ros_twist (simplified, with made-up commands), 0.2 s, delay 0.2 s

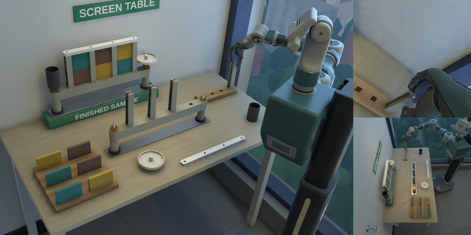R 556 -498 179, 3 -1 -100, 96 -28 3, 38, tips 15 21 125, 23 73 125, 6 73 125, -10 41 66, -21 39 59. Base. Camera -256 1100 1073, 47 -66 -58, -78 -62 7

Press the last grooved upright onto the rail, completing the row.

twist: {linear: {x: -0.003, y: 0.001, z: -0.009}, angular: {x: 0.00, y: 0.00, z: 0.00}}
gripper: {position: 0.022}
thumb: {thumb_x: 0.001, thumb_y: 0.019, thumb_z: 0.000}
index: {index_x: 0.000, index_y: -0.017, index_z: 0.000}
middle: {middle_x: 0.000, middle_y: -0.021, middle_z: 0.000}
ring: {ring_x: 0.000, ring_y: 0.000, ring_z: 0.000}
little: {little_x: 0.000, little_y: 0.000, little_z: 0.000}
cmd_vel: {linear: {x: 0.000, y: 0.000}, angular: {z: 0.00}}
